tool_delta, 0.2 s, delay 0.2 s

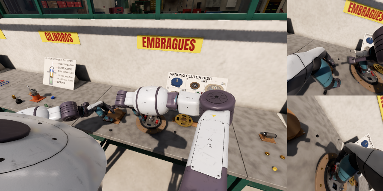R -9 631 660, 40 91 -13, 35 -1 94, 16, tips 23 33 153, 23 84 155, 9 55 81. L -217 583 622, 71 71 1, 2 0 -100, 26, tips 21 -26 153, 22 -91 155, 9 -55 93. Base. Camera 704, -1 57 82, 100 2 0

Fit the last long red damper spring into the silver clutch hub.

R502499504500500500485t501505499i500496499m500500500 L500500500500500500501t500500500i500500500m499500500 B500500500
